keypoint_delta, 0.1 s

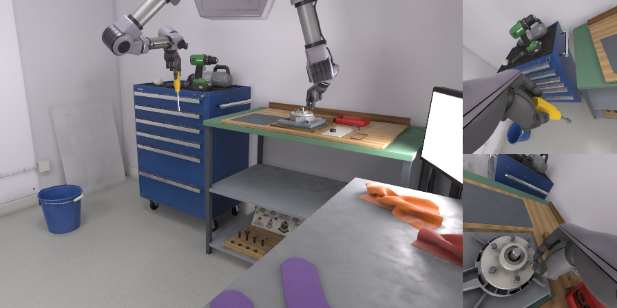R 407 298 1845, -7 100 1, -23 -3 97, 0, tips 14 37 124, 21 55 125, 5 45 65, -12 43 57, -28 39 52. L -272 156 1867, 0 100 0, -4 0 -100, 20, tips 15 -28 124, 22 -63 125, 5 -62 125, -12 -43 56, -28 -40 50. Base. Camera 1243, 0 29 96, 100 -1 0

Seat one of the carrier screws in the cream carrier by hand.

R499503499500500500500500500t502507498i500494498m500500500r500500500l500499501 L500500500500499514499499485t506462483i498522491m500516492r500500500l500500500 B500500500
